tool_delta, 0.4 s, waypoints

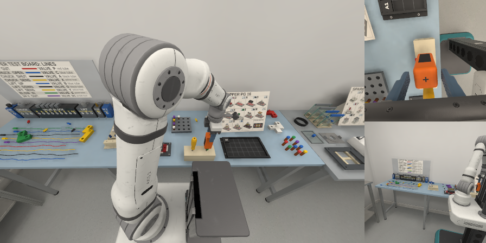R 150 514 399, 0 100 -1, 1 -1 -100, 58. Base. Head -90 46. Camera 737, 0 72 70, 100 0 0

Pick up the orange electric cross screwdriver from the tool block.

R500500541500500500500 E501500
